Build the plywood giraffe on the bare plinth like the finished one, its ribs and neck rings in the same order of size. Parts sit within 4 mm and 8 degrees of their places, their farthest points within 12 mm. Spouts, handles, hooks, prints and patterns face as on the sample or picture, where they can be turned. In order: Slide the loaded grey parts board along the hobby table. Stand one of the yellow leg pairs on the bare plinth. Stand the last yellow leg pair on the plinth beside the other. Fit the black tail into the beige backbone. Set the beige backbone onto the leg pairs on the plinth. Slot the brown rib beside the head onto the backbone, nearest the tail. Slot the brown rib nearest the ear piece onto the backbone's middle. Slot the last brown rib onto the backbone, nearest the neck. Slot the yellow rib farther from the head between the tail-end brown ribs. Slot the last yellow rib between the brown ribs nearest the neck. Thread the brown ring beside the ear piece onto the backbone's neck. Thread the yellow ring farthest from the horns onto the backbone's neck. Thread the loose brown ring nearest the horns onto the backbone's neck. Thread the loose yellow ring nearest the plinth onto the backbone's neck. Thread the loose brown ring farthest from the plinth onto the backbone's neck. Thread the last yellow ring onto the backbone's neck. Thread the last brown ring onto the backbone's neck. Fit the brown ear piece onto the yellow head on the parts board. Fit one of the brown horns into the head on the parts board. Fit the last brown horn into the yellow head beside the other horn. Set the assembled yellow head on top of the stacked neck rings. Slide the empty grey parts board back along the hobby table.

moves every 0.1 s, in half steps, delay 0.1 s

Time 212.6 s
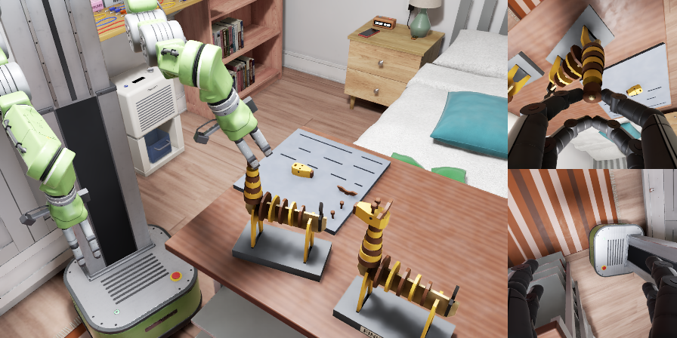C538 R391689433486597518439477576126t518426647i518574647m482574647r482426647e351618479 L499643446539591516461501592018t519516647i518483647m482494644r482507643e442602501

Lt500501499i500499500m500499500r500501500
L500506496t500502499i500498500m500498500r500502500
Lt500502500i500498500m500497500r500503500
L502504495t500505500i500495500m500492501r500508501
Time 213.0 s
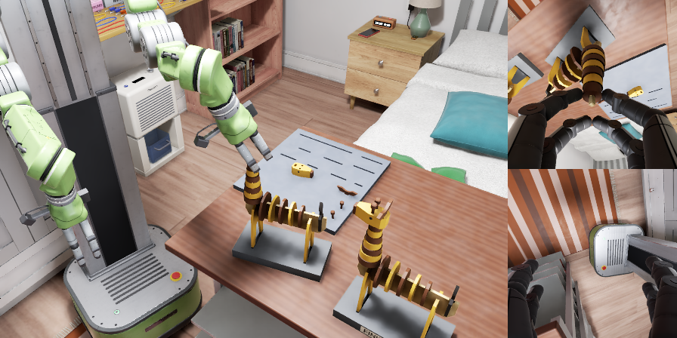C538 R391689433486597518439477576126t518426647i518574647m482574647r482426647e351618479 L499644446539591515461501592023t519519647i518480647m482492644r482508644e442604501

Lt500507500i500493500m500486502r500513502
Li500495499m500487502r500513502
Lm500490502r500510502
hold
